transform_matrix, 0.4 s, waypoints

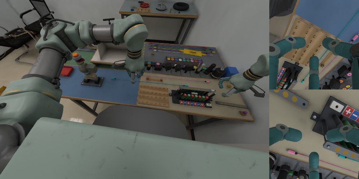R 450 -509 122, 0 -2 -100, 7 100 -2, 43, tips 0 -29 132, 25 15 133, -26 15 133. L 404 55 221, 0 0 -100, 50 87 0, 33, tips 0 24 146, 21 -12 146, -22 -13 147. Base. Camera 93 8 614, 51 8 -86, 14 -99 0
right matrix: -0.997 0.074 -0.002 0.450 0.074 0.997 -0.022 -0.509 0.000 -0.022 -1.000 0.122; gripper: 0.043; thumb: 0.000 -0.029 0.132; index: 0.025 0.015 0.133; middle: -0.026 0.015 0.133
left matrix: -0.868 0.496 -0.001 0.404 0.496 0.868 0.002 0.055 0.002 0.001 -1.000 0.221; gripper: 0.033; thumb: 0.000 0.024 0.146; index: 0.021 -0.012 0.146; middle: -0.022 -0.013 0.147
base: 0.000 0.000 0.000

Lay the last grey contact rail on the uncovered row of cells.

right matrix: -0.592 0.806 -0.005 0.440 0.806 0.592 -0.014 -0.587 -0.008 -0.013 -1.000 0.090; thumb: 0.000 -0.030 0.132
left matrix: -0.868 0.496 -0.001 0.404 0.496 0.868 -0.004 0.055 -0.001 -0.004 -1.000 0.221; middle: -0.021 -0.013 0.147
